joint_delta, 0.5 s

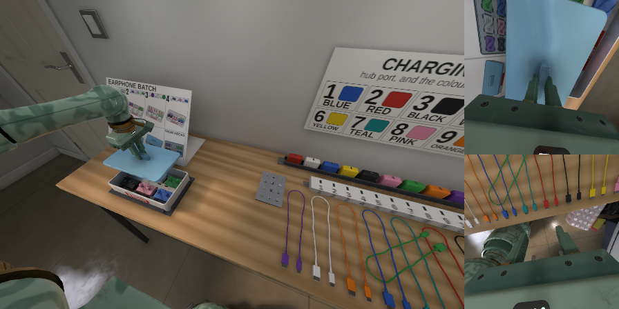R joints 121 108 -94 135 140 -128 74, 304 -439 931, 1 0 -100, 0 -100 0, 56. L joints 92 80 -84 98 119 -103 -40, 468 486 850, 0 1 -100, -100 0 0, 13. Torso joints 219. Base. Camera 197 28 1255, 67 24 -70, 34 -94 0

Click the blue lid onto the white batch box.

L485538497628481517579487
